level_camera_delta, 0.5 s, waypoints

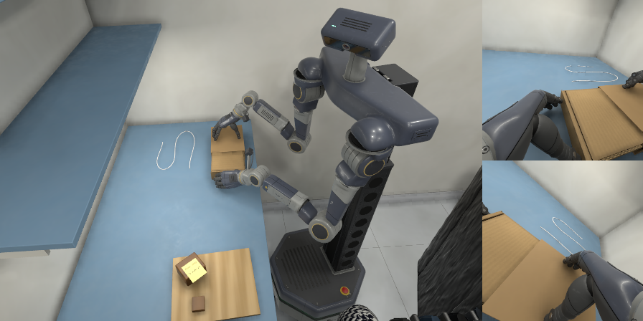R -103 955 1234, -3 100 0, -100 -3 -7, 96, tips 15 -12 123, 21 106 124, 4 106 125, -12 107 121, -28 103 103. L -86 990 1000, -7 71 70, 100 0 10, 96, tips 15 13 123, 21 -105 125, 4 -107 126, -12 -107 122, -28 -105 102. Base. Camera 1026, -2 67 74, 100 3 0

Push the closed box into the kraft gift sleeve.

R500502500500500499499t500502501i500500500m500499500r500499501l500501499 L494500570500500500500t501498501i500499500m500500500l501501501 B501500500
